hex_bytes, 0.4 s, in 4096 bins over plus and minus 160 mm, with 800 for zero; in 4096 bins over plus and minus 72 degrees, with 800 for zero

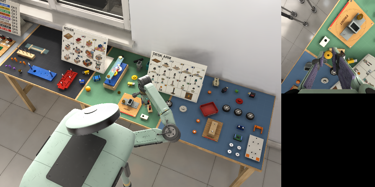R -17 1513 977, -1 100 -1, -24 0 97, 23. Base. Camera 1669, -3 82 57, 100 3 0

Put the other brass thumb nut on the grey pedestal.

8BA92D8078027F752FE61800800800
